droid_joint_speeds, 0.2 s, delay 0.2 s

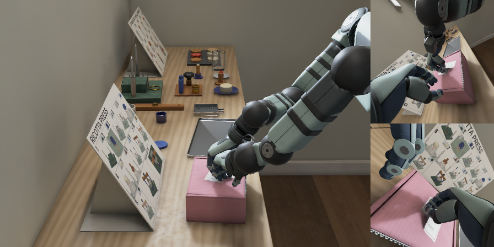R joints 42 -6 121 81 3 98 -106, 504 89 947, -5 0 -100, 97 -25 -5, 0, tips 15 39 100, 18 48 103, 4 47 104, -10 47 102. L joints 118 47 13 99 -24 -28 -82, 482 204 997, -2 -36 -93, -48 82 -31, 19, tips 13 -24 104, 17 -55 105, 4 -57 105, -11 -55 102. Torso joints 841. Base. Camera 551 1380 1638, 3 -92 -39, -100 -3 -2

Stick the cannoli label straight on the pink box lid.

[0.24, 0.11, -0.57, 0.09, -0.13, 0.08, 0.46, 1.00, 0.004, 0.035, -0.018, -0.002, -0.020, -0.009, -0.001, -0.020, -0.006, 0.000, 0.000, 0.000, -0.59, -0.45, 0.40, -0.86, -0.08, -0.74, 0.27, 0.88, 0.001, -0.011, 0.001, 0.000, 0.016, -0.001, 0.000, 0.017, 0.003, 0.000, 0.012, 0.000, 0.000, 0.000, 0.000, 0.00]
